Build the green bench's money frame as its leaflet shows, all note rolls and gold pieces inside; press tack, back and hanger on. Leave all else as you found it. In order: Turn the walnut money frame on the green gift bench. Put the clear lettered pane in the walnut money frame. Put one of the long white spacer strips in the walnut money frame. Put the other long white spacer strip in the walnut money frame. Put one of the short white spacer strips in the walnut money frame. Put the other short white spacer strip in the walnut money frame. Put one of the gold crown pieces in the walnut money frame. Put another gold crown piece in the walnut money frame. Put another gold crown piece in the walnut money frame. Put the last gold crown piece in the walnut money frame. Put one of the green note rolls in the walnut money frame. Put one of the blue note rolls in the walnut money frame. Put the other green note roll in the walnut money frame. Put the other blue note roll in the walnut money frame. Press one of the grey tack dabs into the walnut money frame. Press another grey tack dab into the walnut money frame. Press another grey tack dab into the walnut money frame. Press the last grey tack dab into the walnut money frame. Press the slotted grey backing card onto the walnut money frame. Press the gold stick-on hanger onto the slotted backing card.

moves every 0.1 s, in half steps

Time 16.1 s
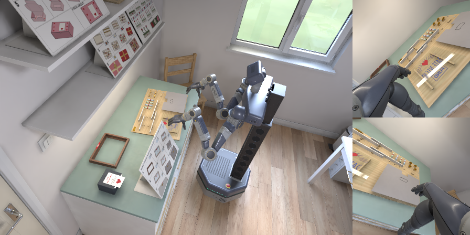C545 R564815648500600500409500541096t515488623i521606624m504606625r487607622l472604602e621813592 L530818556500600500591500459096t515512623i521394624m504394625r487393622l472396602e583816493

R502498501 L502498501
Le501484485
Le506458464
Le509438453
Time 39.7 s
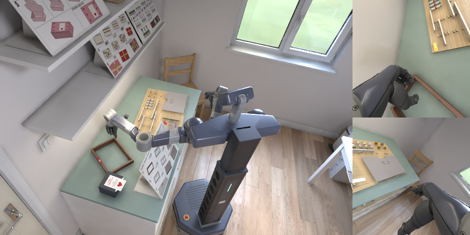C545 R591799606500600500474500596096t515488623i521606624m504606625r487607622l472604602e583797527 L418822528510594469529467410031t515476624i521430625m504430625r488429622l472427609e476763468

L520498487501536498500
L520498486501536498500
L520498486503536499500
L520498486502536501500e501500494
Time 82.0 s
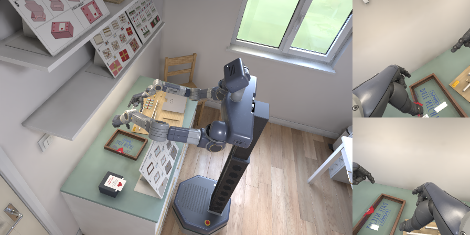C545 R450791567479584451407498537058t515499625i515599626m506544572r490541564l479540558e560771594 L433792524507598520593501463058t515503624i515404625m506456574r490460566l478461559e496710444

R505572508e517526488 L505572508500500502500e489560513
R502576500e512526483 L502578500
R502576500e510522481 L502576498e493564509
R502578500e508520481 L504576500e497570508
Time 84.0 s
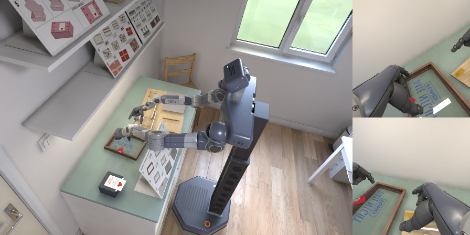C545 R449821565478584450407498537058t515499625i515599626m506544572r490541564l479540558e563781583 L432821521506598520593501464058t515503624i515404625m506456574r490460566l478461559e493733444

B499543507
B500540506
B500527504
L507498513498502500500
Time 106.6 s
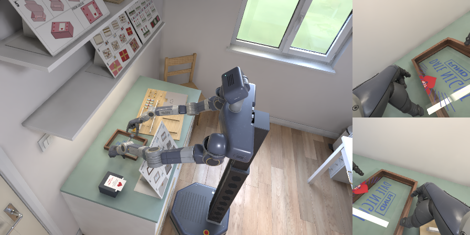C545 R444840552484591462406499535048t518505626i515592627m506543571r491540562l479540556e554781564 L425841499503599514594502466061t515506624i515402626m506456574r490460566l478461559e493749433

Rt497482497l500500502 L509498517
Rt495486497i500504499r500500502l500500502 L510500521
Rt494490497r500500502 L509498515
hold
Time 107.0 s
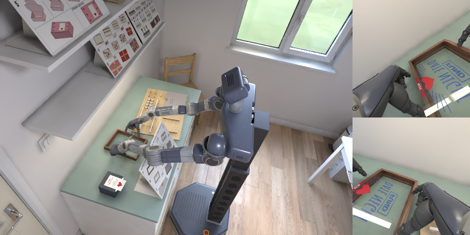C545 R444841552484591462406499535069t516488623i515600625m506544574r491540565l479539559e554781564 L426841502503599514594502466061t515506624i515402626m506456574r490460566l478461559e494749436

Rt496499499r499500501l500500501 Li500497499
Rt496501500 Lt500495501i500501500m500500499
R502498500t496503501i500499501r500500501 Lt500490502i500505501m500500497r500500497l501500497
Rt496504501 Lt500490502i500505501
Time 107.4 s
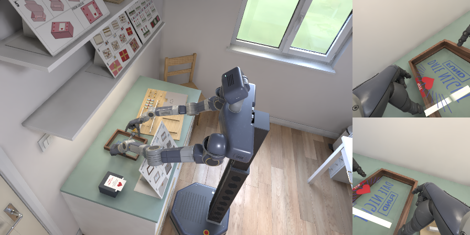C545 R444841552485591462406499535069t513489623i515600625m506544574r490540566l479539559e554781564 L426841502503599514594502466052t515499625i515408627m506456572r490460564l479461558e494749436

Rt497505501 Lm500500497r500500497
Rt499506501 Lm500500497r500500497l501499497
Rt500506502 Lm500500497r500500497
Rt502508502i500499500 Ll500500498
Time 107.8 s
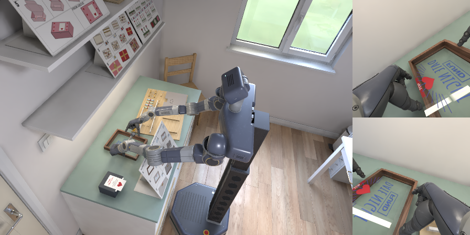C545 R444841552485591462406499535065t513491624i515599626m506544574r490540566l479539560e554781564 L426841502503599514594502466047t515495626i515411628m506456569r490460561l479460555e494749436

Rt502513503i500494502m500500498r500500498l500500498 Lt501504500i500494499m500500501r500500501l501500501
Rt502518502i500488502m500500497r500500497 Lt501509499i500491498m500500504r500500502l500500502
R502502496t502517502i500489502m500500497l501500497 Lt501511498i500490497m500500506r500499505l500500502
Rt501512502i500494501m500500497r500500497 Lt500508498l500500502
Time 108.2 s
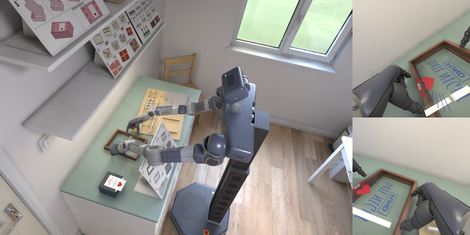C545 R444840552485591462406499535050t514501625i515588628m506544571r490540563l479539557e554780564 L426841502503599514594502466058t515504625i515405627m506457573r491460564l479460556e494749436

Rt501505501i500501500m500500497r500500497l501501498 Lm500500502
Rt501500500i500505499m500500497l500500498 Lr500500502l500500502
Rt500491498i499511497m500500503r500500502l500500502
Rt500489498i499511498m500500505r500499503l500500502 Ll500500502
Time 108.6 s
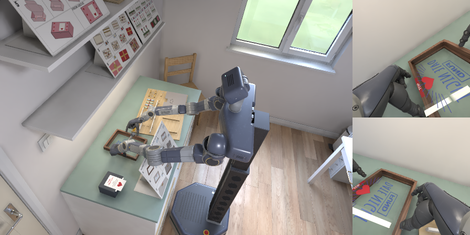C545 R444841552485591462406499535055t515499625i515595626m506544571r491540562l479540556e554780564 L426841502503599514594502466061t515507624i515404627m506456574r491460566l479460559e494749436

R504510494t500488498i500508498m500500505l500500502
R505512492500502504500t500491498r500500502l500500502
R505510492 L506498504
L509498511
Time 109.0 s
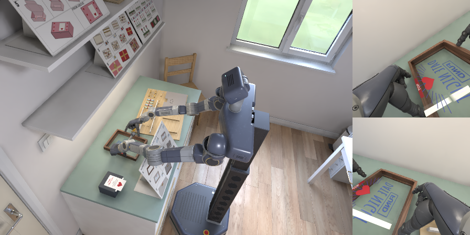C545 R444841552484591462407498536069t515489623i515601625m506544574r491540565l479540559e554781564 L427841503503599514594502466062t515507624i515404627m506456574r491460566l479460560e494749436

R506510494t500499500r499501501l500499501 L509500515
Rt500501500 L507500515
Rr500500501 L509498513
Rt500502501 L511500513i500494498
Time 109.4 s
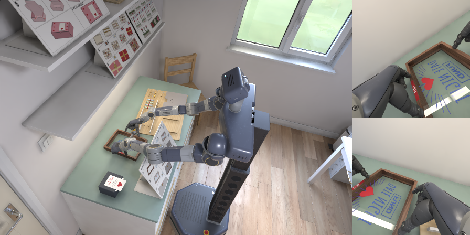C545 R444842552484591462407498536069t516489623i515601625m506544574r490540566l479539560e554781564 L428841506503599514594502466062t514507624i515404627m506456574r491460566l479460560e494749438

Rt499503501 L507500511i500493498
Rt499503501 L507500509t502499501i500493498
Rt499504501 Li500496499
R504508494t499501500i500499501
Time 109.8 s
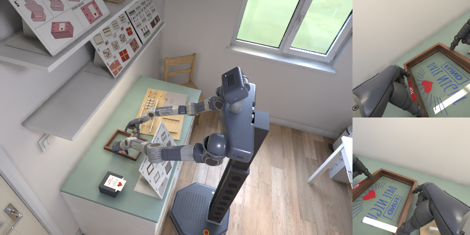C545 R444841552484591461407499536069t516489623i515601625m506544574r490540566l479539560e554781564 L429841508503599514594502466064t516507625i515400625m506456574r491460566l479460560e494750440

R504500494t499507502i500494502m500500499r500500499l500500499 L502490498500500500500
R504492494m500500497r500500497l501500498 L502482498i500501500
R502482496t500505502i500496501l501500497 L502476498t499500500i500501500
R502476498t500505501i500497500m500500497r500500497 L502474498
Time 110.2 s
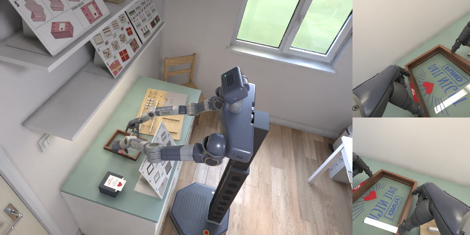C545 R444839551484591462407498536061t515494625i515596627m506544571r490540564l479539557e555781564 L428837508503599514594502466063t516507625i515400625m506456574r491460566l479460560e493747439

R504480498t500508502i500494501m500500497r500500497l500500497 L504482498i500499500
Rt500498499i500505498m500500503r500500502l500500502
Rr500501503 L504496498
Ri500508498
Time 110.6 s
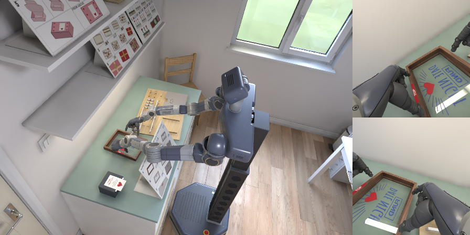C545 R444838551483591462407498536062t515495625i515599625m506544573r491540565l479539559e556781565 L428836508503599514594502466064t515507625i515399625m506456574r491460566l479460560e493746438

Rr500500502
Rl500500501
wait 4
L504498500
hold
L504498500
hold
hold
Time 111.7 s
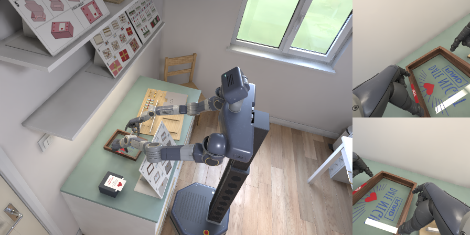C545 R444838551483591462407498536065t515493624i515601625m506544574r491540566l479539560e556781565 L428836509503599514594502466064t515507625i515399625m506456574r491460566l479460560e493746438

R511496507504498500500t500502500i500497500
R519496517506496500500t500505500i500495500
R526496522508496497500t500508502i500492502r499500499l500500499
R528494522508496497500t500504500i500496500r499500500l500501500
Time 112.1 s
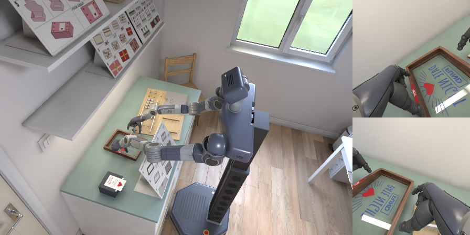C545 R448837555485593466406497533056t515499625i515595626m506544574r490540566l479539559e558782566 L428836509503599514594502466064t515507625i515399625m506456574r491460566l479460560e493746438

R528494522508496499500t500505501i500494501
R528496522508496497500t500513500i500487500m500500497r500501498l500501498
R528494522508498497500t500503500i500498500m500500501r501500500l501500500
R528496522508498497500i500499499m500500501
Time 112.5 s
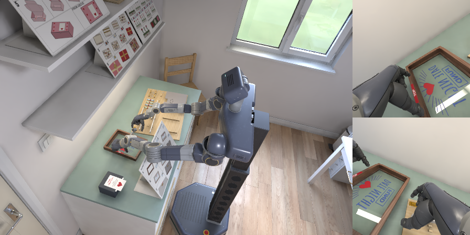C545 R454836561487595471405497531044t516506625i515587626m506544573r490540565l479540559e564784568 L428836509503599514594502466064t515507625i515399625m506456574r491460566l479460560e493746438

R528496522508496499500t500498499i500500499r500500501l500499501e517500513
R528496522508496499500t500507500i500490500m500500498r499501498l500500499e517498515
R528496522508496497500t499500499i499498500m500499500r499500500l500500501
R528496522508496497500t500503500i500498500m500500501r500500501l500500501
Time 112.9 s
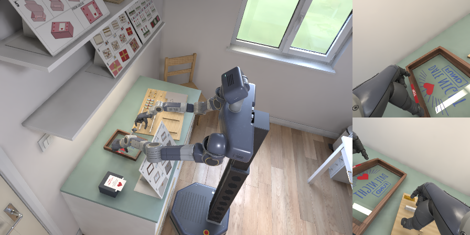C545 R460836566489597477404496528041t515508625i515583626m506543574r490540565l479539559e569784571 L428836509503599514594502466064t515507625i515399625m506456574r491460566l479460560e493746438

R526496524508496499500t500502500m500500501l500500501
R526498522508496499500t500504500i500496500
R528498522508496497500t500503500
R528498522508496497500t500503500i500495500
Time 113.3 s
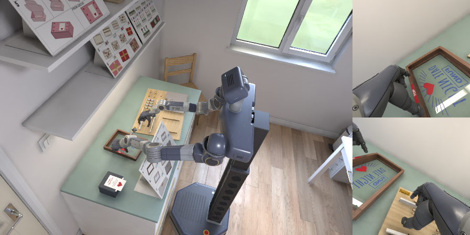C545 R465836572491598482403496525036t515511625i515580626m506544574r490540566l478539560e573785572 L428836509503599514594502466064t515507625i515399625m506456574r491460566l479460560e493746438

R528498522508496499500t500504500
R528498522508496499500i500495500
R528498522508496497500t500504500
R526498522508496497500t500504500i500495500
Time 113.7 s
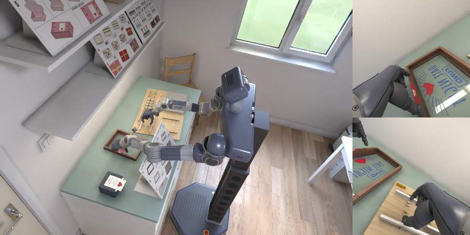C545 R471836577492599488403495522029t515515625i515575626m506543574r490540566l478539560e578786572 L428836509503599514594502466064t515507625i515399625m506456574r491460566l479460560e493746438

R526498522508498499500t500504500i500496500
R528498522508498499500t500505500i500494500
R528500522508496499500t500505500i500496500
R528500522510496499500t500505500i500495500e517496509
